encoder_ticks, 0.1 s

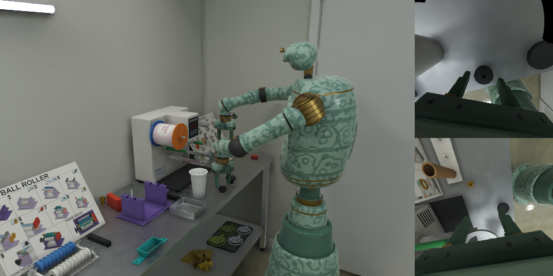R joints 82 47 -88 101 111 -101 11, 471 -229 975, 1 1 -100, -97 26 -1, 62. L joints 63 5 -92 70 88 -90 50, 437 -11 804, 0 0 -100, -71 -70 0, 60. Torso joints 385. Base. Camera 120 1532 1520, 24 -93 -28, -97 -25 -1
2986,2580,1044,3203,3310,903,2174,62,2765,2101,1000,2840,3046,1027,2622,60,385,0,0,2048

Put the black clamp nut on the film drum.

2986,2580,1044,3203,3310,903,2174,62,2759,2093,1001,2822,3039,1036,2610,60,385,0,0,2048
